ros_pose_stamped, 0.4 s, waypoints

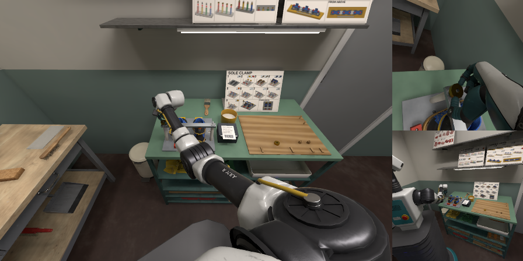R 688 -194 156, 1 -1 -100, 94 33 1, 16, tips 18 25 107, 17 68 108, 6 45 70, -10 42 62, -22 41 56. Base. Head -30 45. Camera 64 -44 710, 61 -35 -71, -50 -87 0
pose: {position: {x: 0.6877, y: -0.1941, z: 0.1558}, orientation: {x: 0.579, y: 0.815, z: -0.002, w: 0.007}}
gripper: {position: 0.0158}
thumb: {thumb_x: 0.0180, thumb_y: 0.0253, thumb_z: 0.1066}
index: {index_x: 0.0172, index_y: 0.0677, index_z: 0.1084}
middle: {middle_x: 0.0064, middle_y: 0.0445, middle_z: 0.0696}
ring: {ring_x: -0.0097, ring_y: 0.0421, ring_z: 0.0619}
little: {little_x: -0.0215, little_y: 0.0409, little_z: 0.0557}
base: {forward: 0.0000, left: 0.0000, turn_left: 0.000}
head: {pan: -0.524, tilt: 0.785}

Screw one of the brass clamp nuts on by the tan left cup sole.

pose: {position: {x: 0.6875, y: -0.1939, z: 0.1560}, orientation: {x: 0.580, y: 0.815, z: -0.002, w: 0.008}}
gripper: {position: 0.0189}
thumb: {thumb_x: 0.0075, thumb_y: 0.0241, thumb_z: 0.1066}
index: {index_x: 0.0290, index_y: 0.0700, index_z: 0.1084}
middle: {middle_x: 0.0065, middle_y: 0.0445, middle_z: 0.0689}
ring: {ring_x: -0.0098, ring_y: 0.0421, ring_z: 0.0620}
little: {little_x: -0.0213, little_y: 0.0409, little_z: 0.0557}
base: {forward: 0.0001, left: 0.0001, turn_left: 0.000}
head: {pan: -0.522, tilt: 0.784}
